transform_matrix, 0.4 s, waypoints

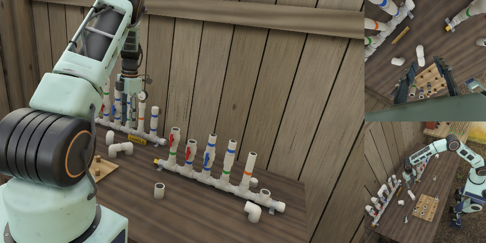R 562 257 178, -1 -1 -100, -40 -92 1, 56. Base. Camera -177 -302 564, 85 36 -37, 43 -89 12
matrix: 0.915 -0.403 -0.007 0.562 -0.403 -0.915 -0.007 0.257 -0.003 0.010 -1.000 0.178; gripper: 0.056
base: 0.000 0.000 0.000

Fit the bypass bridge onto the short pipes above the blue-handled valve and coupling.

matrix: 0.841 -0.540 -0.007 0.560 -0.540 -0.841 0.001 0.287 -0.006 0.003 -1.000 0.084
